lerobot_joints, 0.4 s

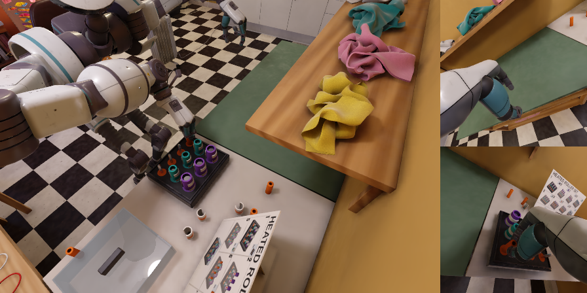R joints -33 144 67 142 62 -91 127, 551 -69 104, 1 0 -100, 94 -34 1, 7, tips 22 37 153, 24 74 155, 9 56 79. L joints 135 104 -77 138 84 -76 35, 490 447 240, 0 0 -100, -100 0 0, 34, tips 21 -21 153, 21 -95 155, 9 -54 93. Torso joints 290. Base. Camera 960 -480 722, -33 53 -78, 87 50 -3
{"right_j1.pos": -32.7, "right_j2.pos": 144.1, "right_j3.pos": 66.5, "right_j4.pos": 141.5, "right_j5.pos": 61.6, "right_j6.pos": -91.2, "right_j7.pos": 126.7, "right_grip.pos": 6, "right_thumb_x.pos": 22.2, "right_thumb_y.pos": 37.4, "right_thumb_z.pos": 153.0, "right_index_x.pos": 23.9, "right_index_y.pos": 74.0, "right_index_z.pos": 154.6, "right_middle_x.pos": 9.1, "right_middle_y.pos": 56.0, "right_middle_z.pos": 78.8, "left_j1.pos": 135.3, "left_j2.pos": 104.4, "left_j3.pos": -77.5, "left_j4.pos": 138.0, "left_j5.pos": 83.9, "left_j6.pos": -75.9, "left_j7.pos": 34.9, "left_grip.pos": 28, "left_thumb_x.pos": 21.3, "left_thumb_y.pos": -20.5, "left_thumb_z.pos": 152.9, "left_index_x.pos": 21.3, "left_index_y.pos": -94.9, "left_index_z.pos": 154.8, "left_middle_x.pos": 8.6, "left_middle_y.pos": -54.2, "left_middle_z.pos": 92.5, "t1.pos": 290.3, "forward.pos": 0.0, "left.pos": 0.0, "turn_left.pos": 0.0}

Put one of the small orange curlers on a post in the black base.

{"right_j1.pos": -32.6, "right_j2.pos": 144.0, "right_j3.pos": 66.4, "right_j4.pos": 141.4, "right_j5.pos": 61.5, "right_j6.pos": -91.1, "right_j7.pos": 126.6, "right_grip.pos": 7, "right_thumb_x.pos": 22.7, "right_thumb_y.pos": 36.9, "right_thumb_z.pos": 153.0, "right_index_x.pos": 23.9, "right_index_y.pos": 75.1, "right_index_z.pos": 154.7, "right_middle_x.pos": 9.1, "right_middle_y.pos": 56.2, "right_middle_z.pos": 78.9, "left_j1.pos": 135.2, "left_j2.pos": 104.4, "left_j3.pos": -77.5, "left_j4.pos": 138.0, "left_j5.pos": 83.9, "left_j6.pos": -75.9, "left_j7.pos": 34.9, "left_grip.pos": 28, "left_thumb_x.pos": 21.4, "left_thumb_y.pos": -20.1, "left_thumb_z.pos": 152.9, "left_index_x.pos": 21.4, "left_index_y.pos": -95.7, "left_index_z.pos": 154.8, "left_middle_x.pos": 8.6, "left_middle_y.pos": -54.5, "left_middle_z.pos": 92.3, "t1.pos": 290.3, "forward.pos": 0.0, "left.pos": -0.1, "turn_left.pos": 0.0}
